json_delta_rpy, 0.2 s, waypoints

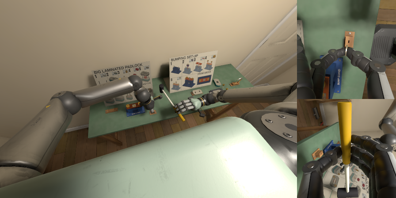R 325 -280 1018, -3 99 -14, 0 14 99, 12, tips 0 -16 145, 23 15 146, 0 14 146, -23 13 147. L 422 -137 952, 9 -28 -96, -99 3 -10, 0, tips 0 7 144, 23 -88 141, 0 -6 146, -23 -87 140. Base. Head -16 58. Camera 120 -23 1600, 50 -14 -85, -28 -96 0

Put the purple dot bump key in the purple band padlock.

{"right": {"position": {"x": 0.0, "y": 0.5, "z": 0.3}, "rotation": {"roll": 0.0, "pitch": -0.3, "yaw": 0.0}, "grip": 0.00, "thumb": {"thumb_x": 0.0, "thumb_y": 21.9, "thumb_z": -10.5}, "index": {"index_x": 0.0, "index_y": -11.7, "index_z": -4.7}, "middle": {"middle_x": 0.0, "middle_y": -16.8, "middle_z": -7.8}, "ring": {"ring_x": 0.0, "ring_y": -10.5, "ring_z": -4.3}}, "left": {"position": {"x": 11.4, "y": 38.5, "z": 37.5}, "rotation": {"roll": -1.5, "pitch": 0.7, "yaw": -3.5}, "thumb": {"thumb_x": 0.0, "thumb_y": -19.8, "thumb_z": -11.3}, "index": {"index_x": 0.0, "index_y": -1.4, "index_z": -1.2}, "middle": {"middle_x": 0.0, "middle_y": 30.5, "middle_z": -19.5}, "ring": {"ring_x": 0.0, "ring_y": 6.7, "ring_z": 3.9}}, "base": {"forward": 0.0, "left": -0.1, "turn_left": 0.0}, "head": {"pan": 0.1, "tilt": -0.1}}
